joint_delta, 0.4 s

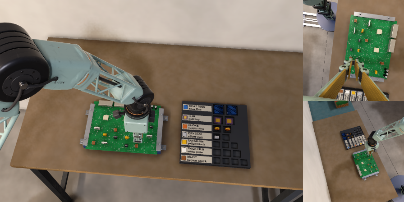R joints 51 36 113 1 32 39, 465 -537 959, -1 2 -100, 100 -1 -1, 11. Torso joints 153. Base. Camera -82 -637 2223, 49 4 -87, 7 -100 -1

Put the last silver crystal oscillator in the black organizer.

R535549387490551474489 B500500500
